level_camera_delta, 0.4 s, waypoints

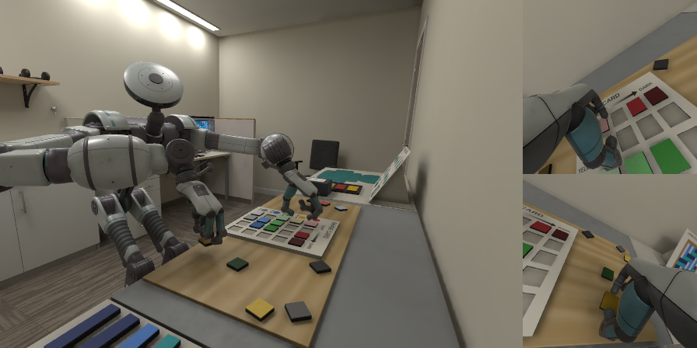R -139 321 653, 0 100 0, 67 0 -74, 20, tips 24 30 134, 25 84 136, 9 56 79. L 145 316 840, -5 100 2, -91 -5 41, 26, tips 24 -26 133, 25 -91 135, 9 -54 92. Base. Camera 368, 1 19 98, 100 -3 0

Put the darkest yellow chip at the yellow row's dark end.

R618495565501478500485t500505499i502494498m500500500 L560501633499496497501t500500500i500500500m500500500 B500500500
